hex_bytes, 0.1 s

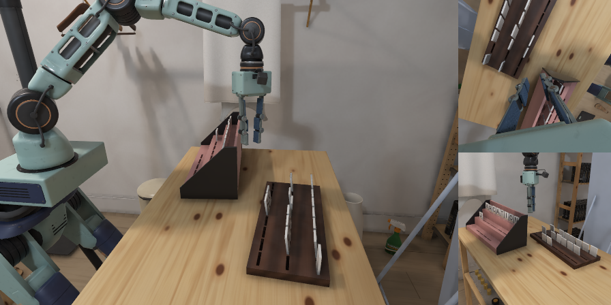R 56 280 791, -2 99 -10, -87 -6 -50, 31. Base. Camera 482, -1 38 92, 100 3 0

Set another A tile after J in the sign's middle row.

8F37F989D81180B9CCC67800800800
